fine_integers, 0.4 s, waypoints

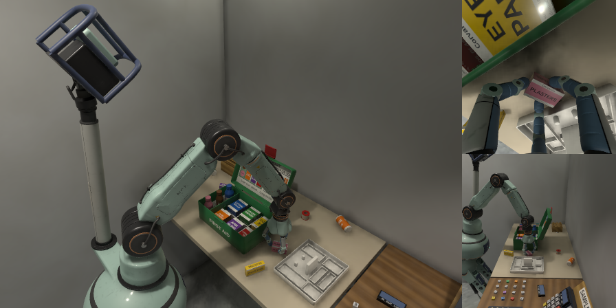R 433 -181 26, 0 0 -100, 51 -86 0, 40, tips 0 -27 147, 25 14 147, -25 14 147. Base. Camera -263 -696 962, 57 64 -51, 75 -67 -1
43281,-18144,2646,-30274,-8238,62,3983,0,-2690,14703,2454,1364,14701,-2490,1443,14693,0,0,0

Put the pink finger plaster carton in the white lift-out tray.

43284,-18148,2637,-30274,-8237,63,2294,0,-2190,14503,1654,964,14401,-1668,1029,14357,4,4,0
